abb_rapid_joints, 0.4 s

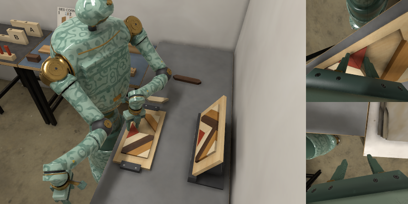R joints 52 -8 68 104 73 142 3, 354 -496 93, -2 0 -100, 66 -75 -1, 60. L joints 46 11 -76 109 87 -118 -75, 291 -43 43, -5 -16 -99, 35 92 -17, 43. Torso joints 394. Base. Camera 867 -592 1063, -43 54 -72, 78 62 0
T_ROB_R: MoveAbsJ [52.3,-7.8,68.3,103.6,73.4,142.3,2.6], vmax, fine, tool0;
T_ROB_R: g_MoveTo 60.3;
T_ROB_L: MoveAbsJ [45.5,10.7,-76.0,109.0,87.3,-118.2,-74.5], vmax, fine, tool0;
T_ROB_L: g_MoveTo 42.8;
Set_torso [393.7];
Set_base [0.0,0.0,0.0];

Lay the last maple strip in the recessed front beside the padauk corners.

T_ROB_R: MoveAbsJ [52.4,-7.9,68.3,103.7,73.3,142.3,2.5], vmax, fine, tool0;
T_ROB_L: MoveAbsJ [48.2,16.6,-74.1,115.3,92.9,-121.8,-66.3], vmax, fine, tool0;
T_ROB_L: g_MoveTo 51.8;
Set_base [0.1,0.2,0.0];
